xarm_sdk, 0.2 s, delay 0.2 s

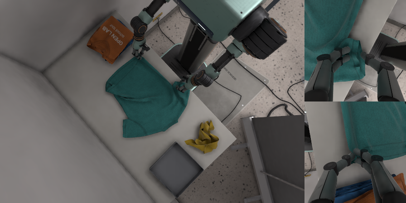R 270 -177 42, 29 27 -92, 95 1 31, 0, tips 0 -8 146, 12 3 148, -12 3 146. L 201 120 21, 28 -31 -91, -90 -41 -14, 24, tips 0 22 146, 12 -20 147, -12 -20 147. Base. Camera 496 179 1322, -7 -7 -99, -74 67 0
right.set_servo_cartesian([270.0, -177.3, 41.5, 161.5, -15.0, 95.3])
right.set_gripper_position(0)
right.move_thumb(0.0, -8.3, 145.9)
right.move_index(11.5, 3.4, 147.8)
right.move_middle(-11.5, 3.4, 146.1)
left.set_servo_cartesian([200.6, 119.9, 20.6, -171.3, -22.9, -69.3])
left.set_gripper_position(164)
left.move_thumb(0.0, 21.6, 145.5)
left.move_index(11.5, -19.9, 146.6)
left.move_middle(-11.5, -19.9, 146.6)
base.move(0.0, 0.0, 0.0)

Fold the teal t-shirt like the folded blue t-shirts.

right.set_servo_cartesian([270.4, -177.1, 41.6, 161.5, -15.0, 95.3])
right.set_gripper_position(3)
right.move_thumb(0.0, 7.2, 138.6)
right.move_index(11.5, -9.9, 141.5)
right.move_middle(-11.5, -5.1, 141.6)
left.set_servo_cartesian([203.7, 121.5, 18.8, -171.0, -22.8, -69.4])
left.set_gripper_position(65)
left.move_thumb(0.0, 13.1, 145.5)
left.move_index(11.5, -12.1, 146.7)
left.move_middle(-11.5, -12.2, 146.7)
